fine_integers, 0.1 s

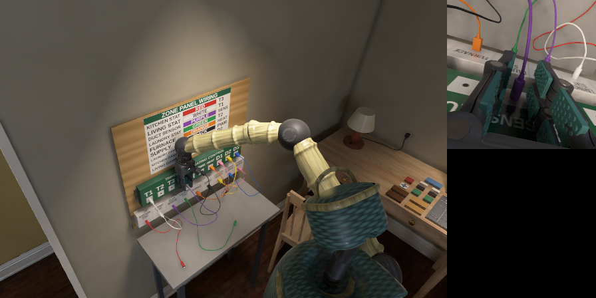R 788 224 269, 2 1 -100, -36 93 0, 28. Camera -235 454 1332, 72 -29 -63, -34 -94 5
78816,22397,26880,-5738,30678,27,2770

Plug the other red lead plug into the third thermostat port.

78359,22214,27652,-5739,30676,30,2769
